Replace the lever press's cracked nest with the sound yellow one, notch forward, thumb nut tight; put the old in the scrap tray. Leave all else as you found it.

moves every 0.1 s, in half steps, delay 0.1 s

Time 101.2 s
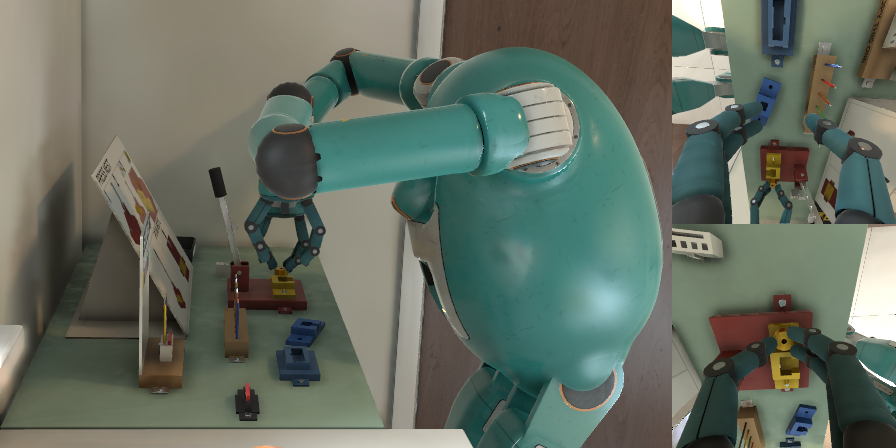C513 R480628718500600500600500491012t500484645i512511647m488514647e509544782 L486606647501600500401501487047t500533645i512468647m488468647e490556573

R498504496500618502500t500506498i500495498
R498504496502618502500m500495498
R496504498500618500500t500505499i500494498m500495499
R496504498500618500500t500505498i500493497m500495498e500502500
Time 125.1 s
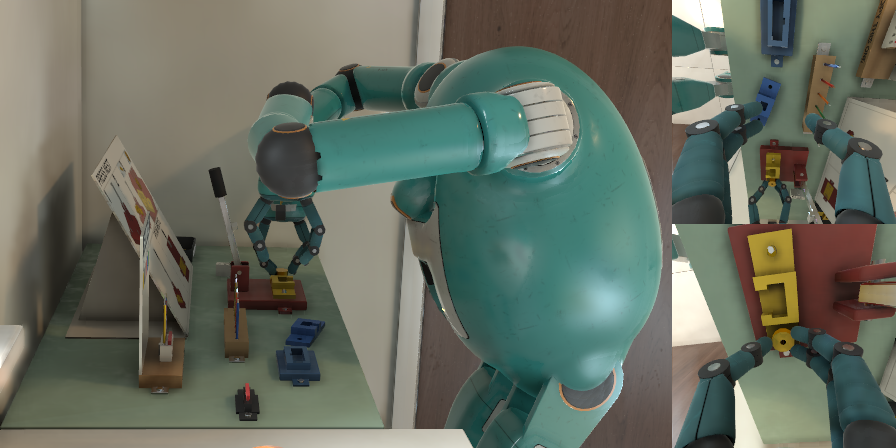C513 R480630718500600499400500494019t500478646i512514647m488514647e511552784 L486606647501600500401501487047t500533645i512468647m488468647e491556573

Rt500516494i500490496m500489495
Rt500529486i500480491m500479490
Rt500536479i500473486m500472485
R500500500500502500500t500533481
R502504500500516500500t500527484
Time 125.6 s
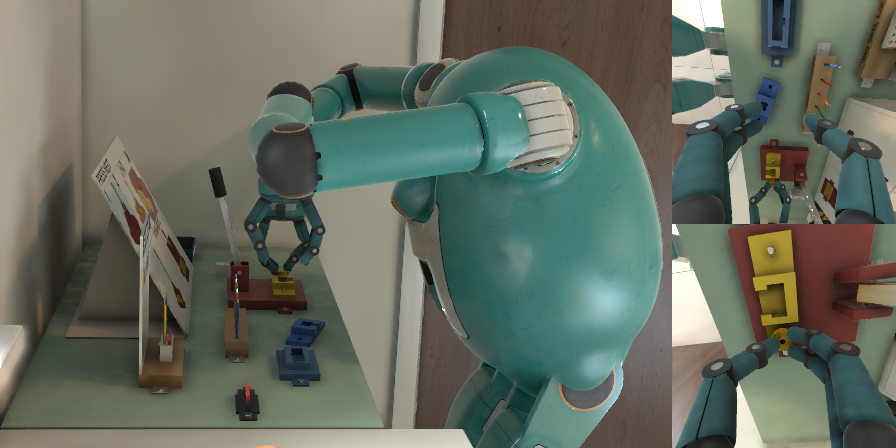C513 R480629718500600499400500494006t500487642i512511645m488510646e511551784 L486606647501600500401501487047t500533645i512468647m488468647e491556573

R502504500500530500500t500528483i500476487
R502504500500538500500
R502504498500540500500
R502504498500532500500
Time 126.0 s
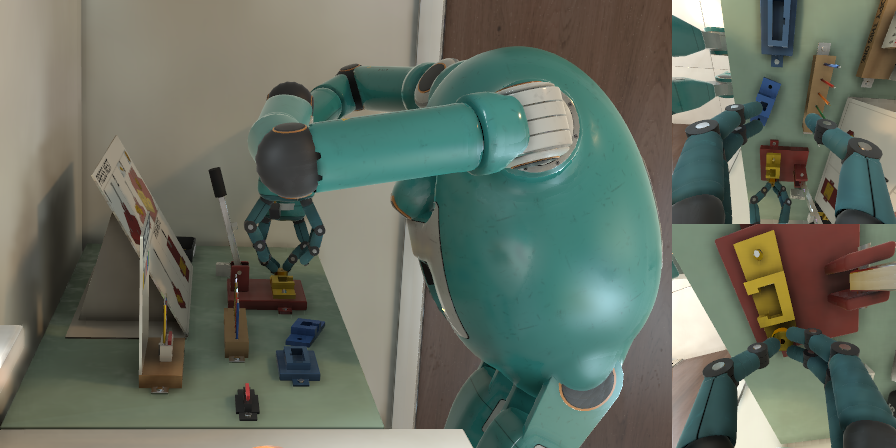C513 R480629718500600499401500516006t500487643i512511645m488510646e512552784 L486606647501600500401501487047t500533645i512468647m488468647e491556573

R502504498500522500500
R502504498500518500500
R502504498500518500500
R500500500500496500500
